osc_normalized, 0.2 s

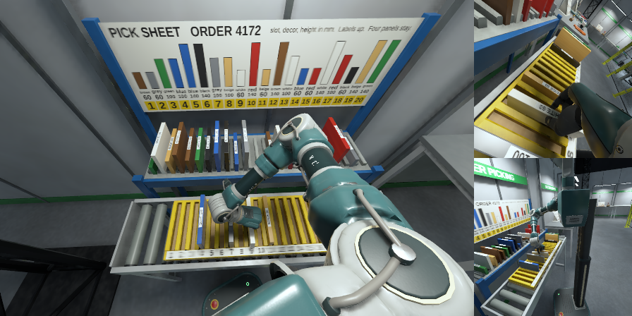R 312 -190 859, 5 -4 -100, -41 -91 1, 3, tips 15 34 124, 16 60 125, 6 45 63, -10 43 56, -22 42 51. Base. Head -26 52. Camera 121 -37 1578, 55 -27 -79, -44 -90 0

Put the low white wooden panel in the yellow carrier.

[0.045, -0.017, -0.040, 0.000, 0.000, 0.000, 1.00, 0.000, 0.000, 0.000, 0.000, 0.000, 0.000, 0.000, 0.000, 0.000, 0.000, 0.000, 0.000, 0.000, 0.000, 0.000, 0.000, 0.000, 0.000, 0.000, 0.000]
